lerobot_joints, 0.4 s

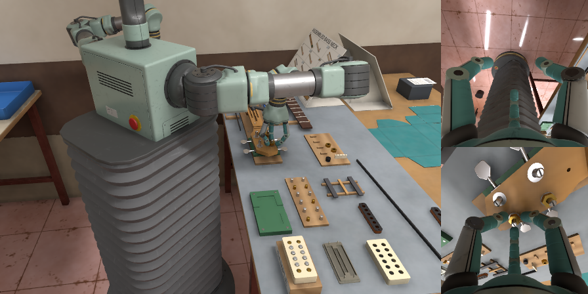R joints 94 48 -112 124 -121 84 -109, 393 -210 59, -3 4 -100, 94 -33 -4, 25, tips 0 -20 147, 18 10 147, -18 10 146. L joints 87 74 -76 122 -128 123 -4, 380 372 188, 0 -1 -100, 98 -18 0, 80, tips 0 48 147, 42 -24 146, -41 -24 146. Torso joints 371. Base. Camera -516 -736 709, 64 54 -55, 64 -77 -2
{"right_j1.pos": 93.9, "right_j2.pos": 48.0, "right_j3.pos": -111.9, "right_j4.pos": 123.6, "right_j5.pos": -120.6, "right_j6.pos": 84.4, "right_j7.pos": -109.4, "right_grip.pos": 18, "right_thumb_x.pos": 0.0, "right_thumb_y.pos": -20.5, "right_thumb_z.pos": 146.7, "right_index_x.pos": 17.8, "right_index_y.pos": 10.4, "right_index_z.pos": 146.7, "right_middle_x.pos": -18.1, "right_middle_y.pos": 10.2, "right_middle_z.pos": 146.2, "left_j1.pos": 87.3, "left_j2.pos": 73.6, "left_j3.pos": -76.3, "left_j4.pos": 121.9, "left_j5.pos": -127.5, "left_j6.pos": 123.2, "left_j7.pos": -4.4, "left_grip.pos": 56, "left_thumb_x.pos": 0.0, "left_thumb_y.pos": 48.2, "left_thumb_z.pos": 146.9, "left_index_x.pos": 41.6, "left_index_y.pos": -24.2, "left_index_z.pos": 146.3, "left_middle_x.pos": -41.3, "left_middle_y.pos": -24.4, "left_middle_z.pos": 146.2, "t1.pos": 371.3, "forward.pos": 0.0, "left.pos": 0.0, "turn_left.pos": 0.0}

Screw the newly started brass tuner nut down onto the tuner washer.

{"right_j1.pos": 94.6, "right_j2.pos": 47.3, "right_j3.pos": -113.8, "right_j4.pos": 124.2, "right_j5.pos": -121.7, "right_j6.pos": 83.0, "right_j7.pos": -118.5, "right_grip.pos": 12, "right_thumb_x.pos": 0.0, "right_thumb_y.pos": -15.9, "right_thumb_z.pos": 145.8, "right_index_x.pos": 14.3, "right_index_y.pos": 8.0, "right_index_z.pos": 145.9, "right_middle_x.pos": -15.1, "right_middle_y.pos": 9.1, "right_middle_z.pos": 146.3, "left_j1.pos": 87.3, "left_j2.pos": 73.6, "left_j3.pos": -76.3, "left_j4.pos": 121.9, "left_j5.pos": -127.5, "left_j6.pos": 123.1, "left_j7.pos": -4.3, "left_grip.pos": 56, "left_thumb_x.pos": 0.0, "left_thumb_y.pos": 48.1, "left_thumb_z.pos": 147.0, "left_index_x.pos": 41.8, "left_index_y.pos": -24.3, "left_index_z.pos": 146.3, "left_middle_x.pos": -41.7, "left_middle_y.pos": -24.5, "left_middle_z.pos": 146.1, "t1.pos": 371.3, "forward.pos": 0.1, "left.pos": 0.0, "turn_left.pos": 0.0}
